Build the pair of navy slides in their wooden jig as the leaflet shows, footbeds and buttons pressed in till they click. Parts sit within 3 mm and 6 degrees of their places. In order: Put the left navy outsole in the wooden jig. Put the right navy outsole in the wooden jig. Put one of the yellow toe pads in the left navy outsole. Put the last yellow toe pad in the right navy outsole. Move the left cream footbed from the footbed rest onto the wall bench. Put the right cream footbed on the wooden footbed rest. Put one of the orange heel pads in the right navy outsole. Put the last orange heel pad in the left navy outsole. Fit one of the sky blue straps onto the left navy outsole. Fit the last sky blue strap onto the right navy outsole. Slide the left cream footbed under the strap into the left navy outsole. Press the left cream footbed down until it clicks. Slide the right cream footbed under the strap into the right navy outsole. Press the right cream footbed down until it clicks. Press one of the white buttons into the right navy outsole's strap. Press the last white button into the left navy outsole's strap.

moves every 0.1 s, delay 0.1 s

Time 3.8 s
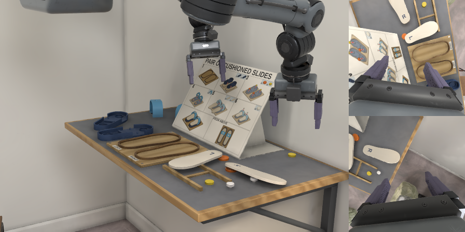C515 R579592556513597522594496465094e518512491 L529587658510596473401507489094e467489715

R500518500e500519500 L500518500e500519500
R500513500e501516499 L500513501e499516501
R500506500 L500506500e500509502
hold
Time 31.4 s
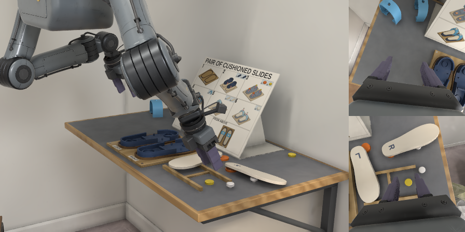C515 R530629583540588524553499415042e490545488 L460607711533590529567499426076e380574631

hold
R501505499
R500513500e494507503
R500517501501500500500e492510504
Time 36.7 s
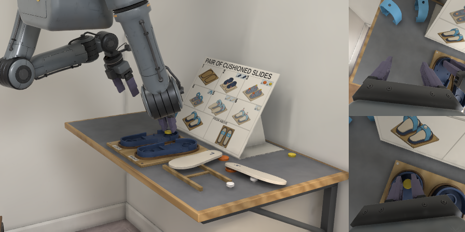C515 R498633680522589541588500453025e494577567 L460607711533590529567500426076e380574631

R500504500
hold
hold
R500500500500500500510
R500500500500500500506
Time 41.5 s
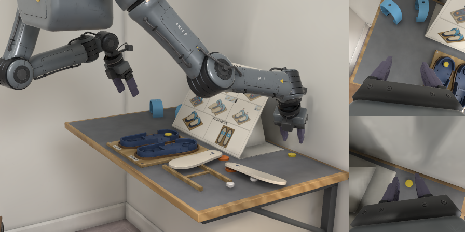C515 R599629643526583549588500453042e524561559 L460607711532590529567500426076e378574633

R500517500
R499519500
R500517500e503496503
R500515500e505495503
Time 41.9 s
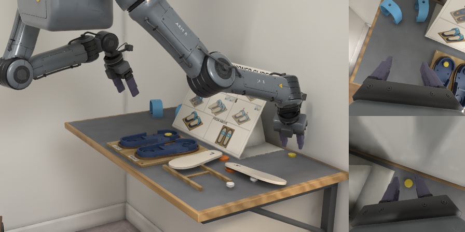C515 R599635643526583549588500453042e524561560 L459607711532590529567500426076e378574633

R501512500500500499500e504496503
R500508500
hold
hold
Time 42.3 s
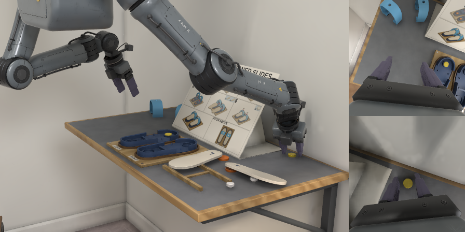C515 R599640643527583549588499453042e526559562 L459607711532590529567500426076e378574633

R500499500500500500479
hold
hold
hold
R500500500
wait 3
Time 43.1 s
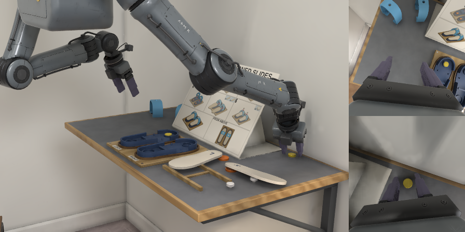C515 R599640643527583549588499453042e526559561 L459607711532590529567500426076e378574633

hold
hold
hold
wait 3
R499489499
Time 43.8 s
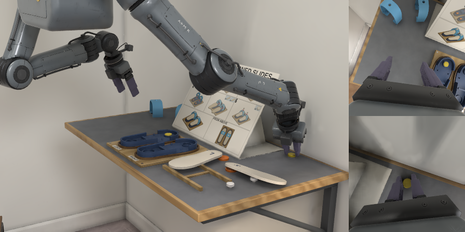C515 R599640643527583549588499453025e526559561 L459607711532590529567500426076e378574633

R497478497
R491472489
R482472481
R473478473e484510459
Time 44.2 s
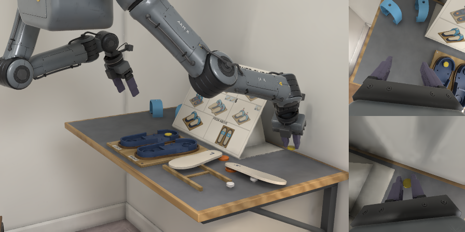C515 R597632641527583549588499453025e525560554 L460607711533590529567500426076e378574633

R468486468e479510457
R465493466e477507455
R463497466e476504456
R459499470e475502459
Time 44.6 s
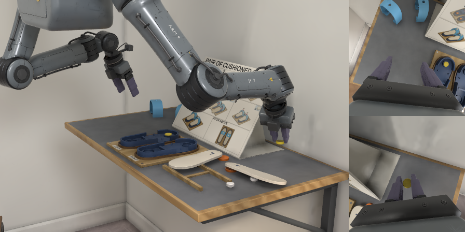C515 R584624627527583549588499453025e516564535 L459607711532590529567500426076e378574633

R455500478e474501463
R452500491e475502473
R451499502e476504483
R452499515e479507495
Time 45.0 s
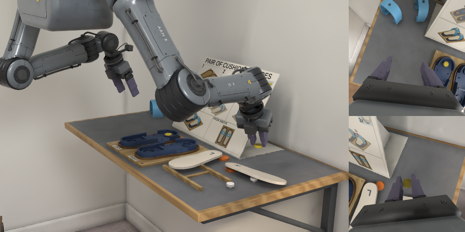C515 R565624618527583549588499453025e505565519 L459607711532590529567500426076e379574633

R455499524e482510505
R458499530e485513512
R460499533e487513516
R461500533e488512518
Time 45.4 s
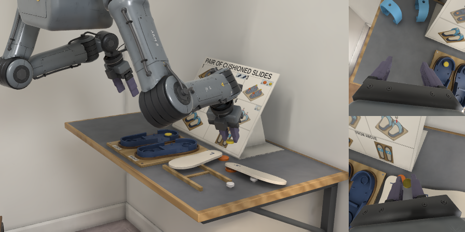C515 R544623627527583549588499453025e497569520 L459607711532590529567500426076e378574633

R462500533e490511518
R463501532e493509518
R465502531
R467506529
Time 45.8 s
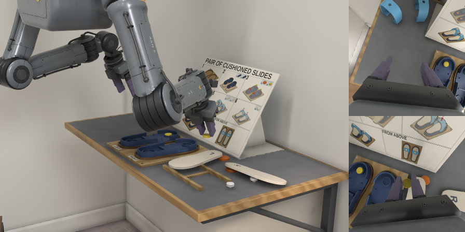C515 R527623642527583549588499453025e492574528 L459607711532590529567500426076e378574633

R471509525
R480511517
R489511509
R496508504
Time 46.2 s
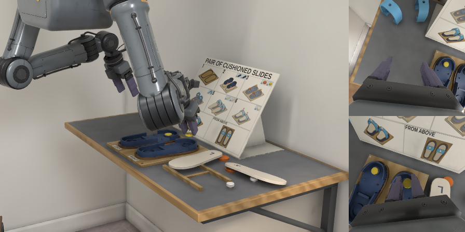C515 R515627653527583549588499453025e494575535 L459607711532590529567500426076e378574633

R499504501
R500502500
hold
R500501500
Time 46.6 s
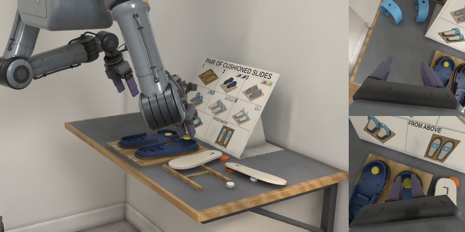C515 R514629654527583549588499453025e495576537 L459607711532590529567500426076e378574633

hold
hold
hold
R500504500500499501500
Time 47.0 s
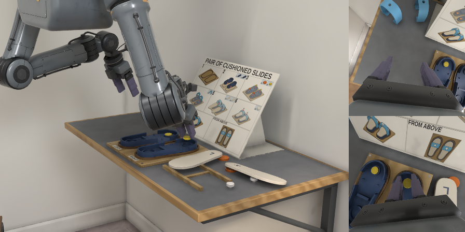C515 R514630654527583549588499453025e495576537 L459607711532590529567500426076e378574633

R500508500
R500509499e497501499
R500508499e497501499
R500507500
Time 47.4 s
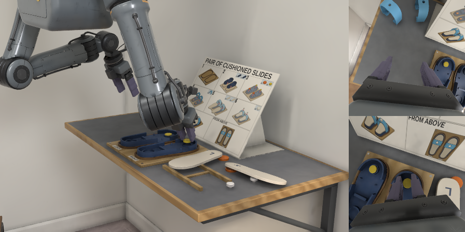C515 R514633653525583549589500454025e494576537 L460607711532590529567500426076e378574633

R500506500
R500504500
hold
R500500500
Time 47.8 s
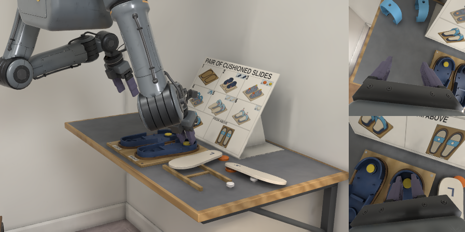C515 R514635653525583549589500454025e494576537 L460607711532590529567500426076e378574633

hold
R500500500501500500510
R500500500501500500506
hold
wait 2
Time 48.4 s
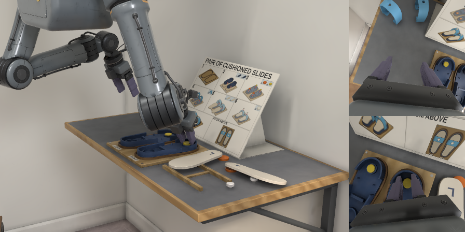C515 R514635654525583550589501454027e494576537 L460607711532590529567500426076e378574633

hold
hold
hold
R500489499 L509501492
R501477496 L518502484501500499500
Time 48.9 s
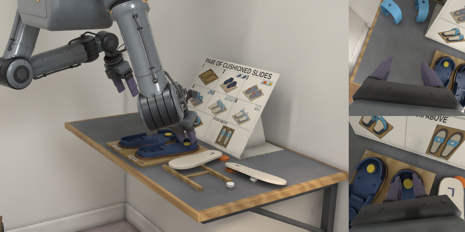C515 R514634653525583550589501454031e494576537 L460607711533590529567500426076e378574633

R502476491499501500500 L520503480501500499500
R504479486e495498487 L521503477
R507480481500502500521e492498484 L522504474500500499500e498490576
R508481473500502501500 L527505470e516490576
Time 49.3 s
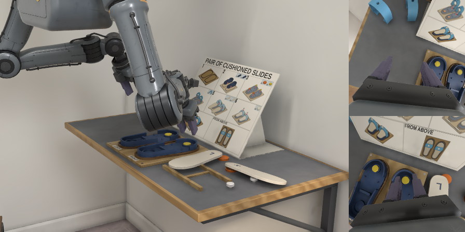C515 R515624648526583549588500453031e493575532 L469608702533589531567500426076e362571668

R510482464499503501500 L531505467500500499500e535492570
R513485456499504500500 L534506463500500499500e549496554
R514488452499504500500 L536506461500500499500e556501535
R514490449499503501500 L537506460500500498500e558506517
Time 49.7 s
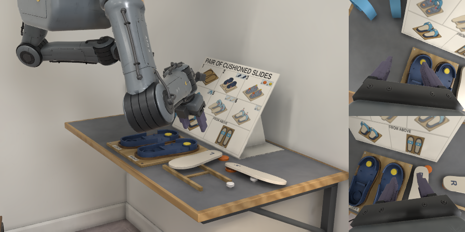C515 R520617632528584547586500448052e488572520 L483611687534588532567500426076e376567700

R514491449499503501500 L537505460e557508504
R514492449499504501500 L536505460501501499500e556508495
R514492449498504501500 L536505460501500499500e554507488
R514493449498504501500 L536505461500500499500
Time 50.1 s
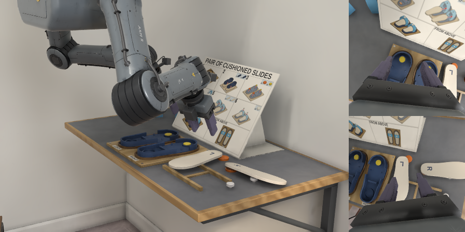C515 R526612609529585544583501444052e485563503 L499613670536587534567500426076e402569704

R514493449499504501500e499459461 L536505462500500499500
R513492448499504500500e496455463 L536505462501500499500
R513491449499504500500e493454466 L535505462501500499500
R514492450499504500500e488457472 L534507464
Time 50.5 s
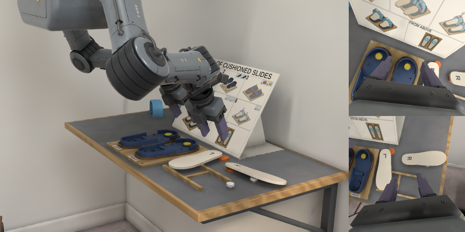C515 R532609586531586541579500439052e484544486 L515615653537586535568500426076e424571695

R515492450499504500500e476467479 L533508465500501498500
R514492451499504500500e460489491 L530511468
R513492453499504500500e451508501 L527515471501500499500
R510494461499504500500e459515507 L520516478
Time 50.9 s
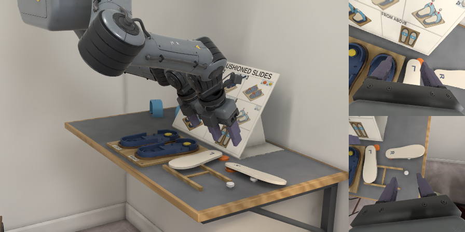C515 R538605564533586538575500434052e473531477 L529620638539585535567500426076e441569683

R508496471499503500500e473514508 L513514487
R505498485e486510506 L505511496
R502500495e496504503 L501506499
hold
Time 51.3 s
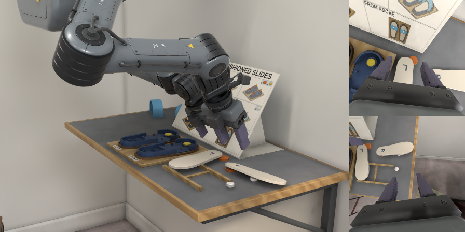C515 R541603553534587536573500432052e460537480 L534626633539585536568500426076e448567676

R500500500 L500501499
L500501500
hold
hold
L500501500
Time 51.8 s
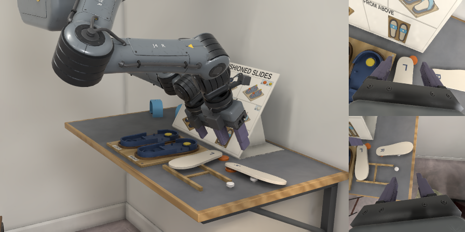C515 R541604553534587536573499432052e460537480 L534626633539585536568500426076e448567676

L500508500
L500516500
L500519500
L500518500
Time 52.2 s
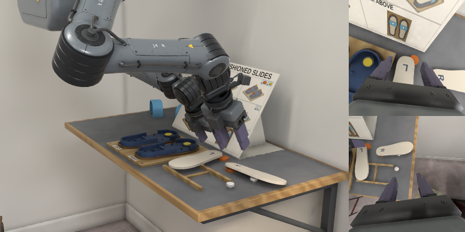C515 R541604553534587536573499432052e460537480 L534631633539585536568500426076e448567675

L500516500
L500513501
L500507500
L500502500
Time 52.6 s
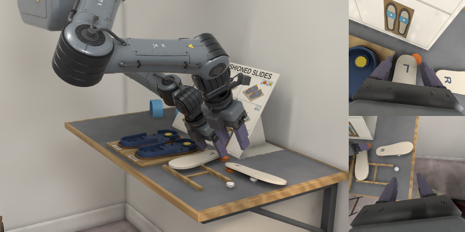C515 R541603553534587536573499432052e460537480 L534637633539585536568500426076e449567674

hold
L500500500500501500470
hold
hold
hold
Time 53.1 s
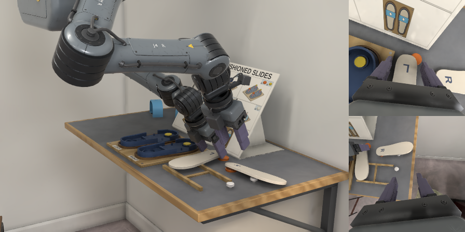C515 R541604553534587536573499432052e460537480 L534637633540585535567500426076e449567674

hold
hold
hold
hold
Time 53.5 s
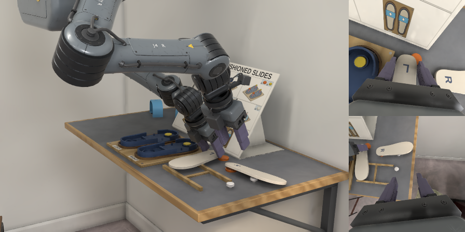C515 R541604553534587536573499432052e460537480 L534637633540585535567500426057e449567674

L499488501
L497477502499502500500
L487474508499507503500
L477477514499512505500
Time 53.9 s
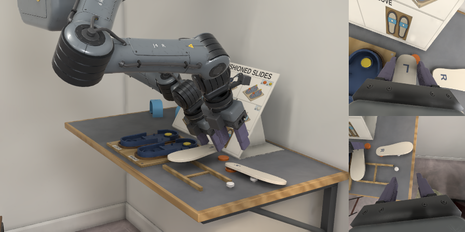C515 R541603553534587536573499432052e460537480 L533631633540585533565499424057e448567676

L471484518499515506500
L469491519499516506500
L469496518499517505500
L469499518499517504500
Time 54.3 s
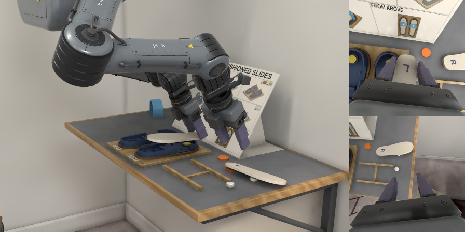C515 R541603553534587536573499432052e460537480 L520624641540589523545503411057e432572686

L469501518498517504500
L470502518498517504500e452509501
L469502517498517503500e453506498
L469502517498518502500e456504496
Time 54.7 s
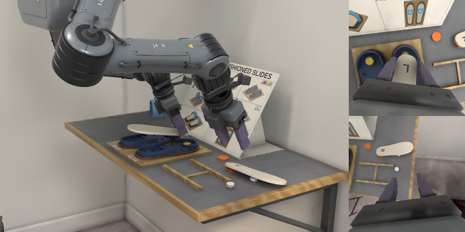C515 R541604553534587536573499432052e460537480 L506625649539592510520502402057e412576690

L470502519499518502500e460502495
L470502519499517501500e465500496
L469502517498517501500e470496503
L469502518498517500500e473490513
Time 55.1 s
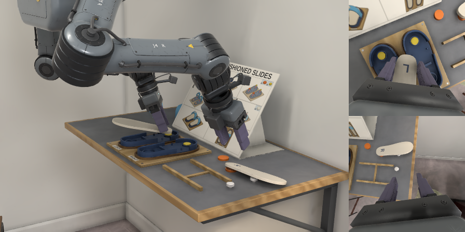C515 R541604553534587536573499432052e460537480 L493625657538592497492500400057e394576689

L470502518498518500500e474485522
L470502518498518499500e474481526
L469501518498517498500e472478526
L469501518498517498500e471476525
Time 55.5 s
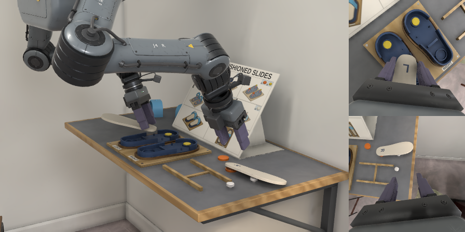C515 R541604553534587536573499432052e460537480 L479626665537592484466498406057e382570697

L469502518498517497500e472473523
L470502518497517496500e472471521
L470504518497517496500e474471518
L469506518498517496500e477471516
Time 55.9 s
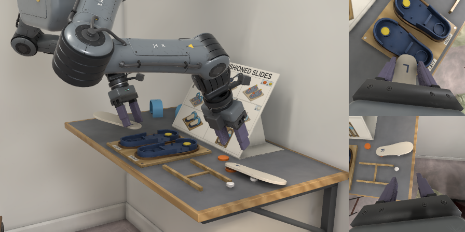C515 R541603553534587536573499432052e460537480 L465627673535589471442497419057e369558708

L471508517498516495500e480473513
L473511516498514495500e485478510
L481513512498510497500e491488505
L489512507499506498500
